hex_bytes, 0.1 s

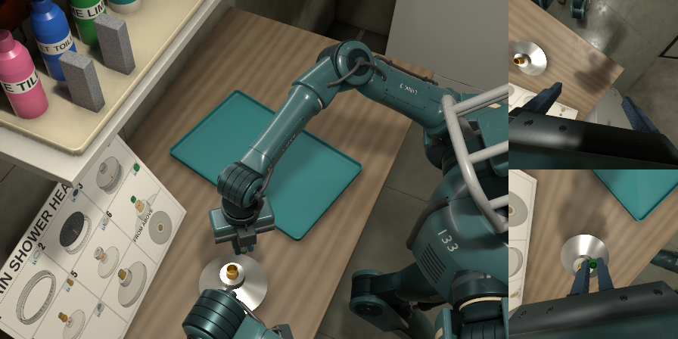R -34 1105 611, 0 100 0, 96 0 26, 15. L -58 960 313, 0 100 0, -10 0 -100, 110. Base. Camera 1221, -1 81 58, 100 1 0

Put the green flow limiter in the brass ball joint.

7A379E80F800800800FFC800800800800800800000800800800
